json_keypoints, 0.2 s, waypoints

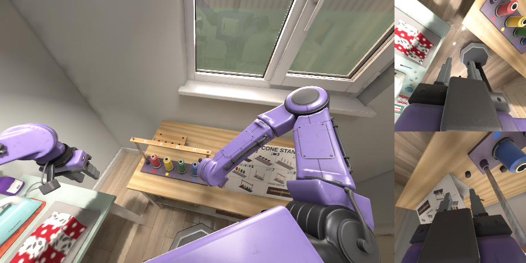R 323 -197 165, 17 -33 -93, 89 45 0, 44. L 420 283 330, 0 0 -100, -9 -100 0, 40. Base. Camera 124 -25 783, 62 -20 -76, -31 -95 0
{"right": {"points": [303.3, -157.4, 276.7, 294.6, -211.1, 165.0, 351.6, -182.6, 165.1]}, "left": {"points": [419.6, 282.9, 449.7, 417.1, 253.1, 329.7, 422.4, 312.8, 329.7]}, "base": [0.0, 0.0, 0.000]}

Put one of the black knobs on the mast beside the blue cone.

{"right": {"points": [310.6, -166.5, 273.7, 310.6, -224.4, 163.8, 363.6, -189.2, 163.8]}, "left": {"points": [419.5, 283.2, 449.6, 417.0, 253.4, 329.6, 422.3, 313.1, 329.6]}}
